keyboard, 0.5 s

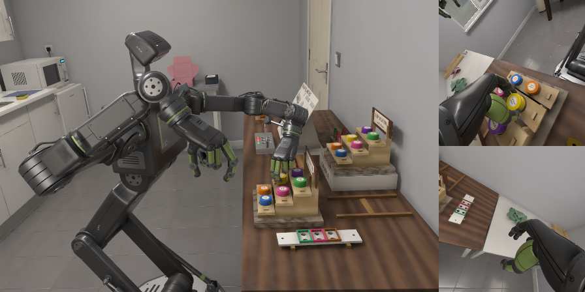R -41 338 736, 0 100 1, 95 0 -33, 57, tips 15 11 124, 24 82 125, 6 83 125, -10 40 66, -22 39 60. L 174 557 1151, 0 100 0, 55 0 84, 35, tips 15 -20 124, 24 -70 125, 6 -70 125, -10 -40 59, -21 -40 54. Base. Camera 671, -3 35 94, 100 7 0

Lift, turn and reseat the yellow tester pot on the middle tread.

L> d1 r31 q18 x14 ring -1 -1 -1 little 0 0 -1
